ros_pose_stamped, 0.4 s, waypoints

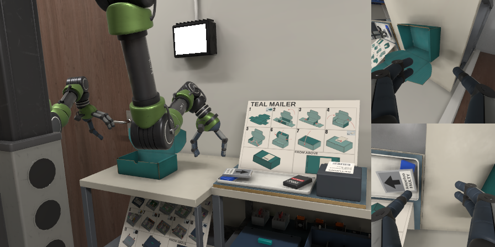R 531 -195 112, 5 1 -100, -20 98 0, 86, tips 0 -52 146, 12 51 147, -12 51 147. L 512 314 176, 23 -60 -76, 10 80 -60, 79, tips 0 49 145, 12 -47 147, -12 -48 147. Base. Camera -515 -710 418, 85 50 -16, 50 -87 -6
right_pose: {position: {x: 0.5306, y: -0.1946, z: 0.1117}, orientation: {x: -0.101, y: 0.995, z: 0.003, w: 0.024}}
right_gripper: {position: 0.0856}
right_thumb: {thumb_x: 0.0000, thumb_y: -0.0519, thumb_z: 0.1458}
right_index: {index_x: 0.0115, index_y: 0.0507, index_z: 0.1465}
right_middle: {middle_x: -0.0115, middle_y: 0.0509, middle_z: 0.1470}
left_pose: {position: {x: 0.5122, y: 0.3138, z: 0.1762}, orientation: {x: 0.011, y: 0.939, z: -0.320, w: 0.125}}
left_gripper: {position: 0.0793}
left_thumb: {thumb_x: 0.0000, thumb_y: 0.0489, thumb_z: 0.1454}
left_index: {index_x: 0.0115, index_y: -0.0474, index_z: 0.1467}
left_middle: {middle_x: -0.0115, middle_y: -0.0476, middle_z: 0.1467}
base: {forward: 0.0000, left: 0.0000, turn_left: 0.000}

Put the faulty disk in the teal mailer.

right_pose: {position: {x: 0.5206, y: -0.3017, z: 0.1170}, orientation: {x: -0.089, y: 0.996, z: -0.001, w: -0.001}}
right_gripper: {position: 0.1155}
right_thumb: {thumb_x: 0.0000, thumb_y: -0.0669, thumb_z: 0.1458}
right_index: {index_x: 0.0115, index_y: 0.0658, index_z: 0.1465}
right_middle: {middle_x: -0.0115, middle_y: 0.0658, middle_z: 0.1470}
left_pose: {position: {x: 0.5122, y: 0.3132, z: 0.1764}, orientation: {x: 0.011, y: 0.939, z: -0.320, w: 0.125}}
left_gripper: {position: 0.0799}
left_thumb: {thumb_x: 0.0000, thumb_y: 0.0492, thumb_z: 0.1454}
left_index: {index_x: 0.0115, index_y: -0.0477, index_z: 0.1467}
left_middle: {middle_x: -0.0115, middle_y: -0.0479, middle_z: 0.1467}
base: {forward: 0.0001, left: 0.0000, turn_left: 0.000}
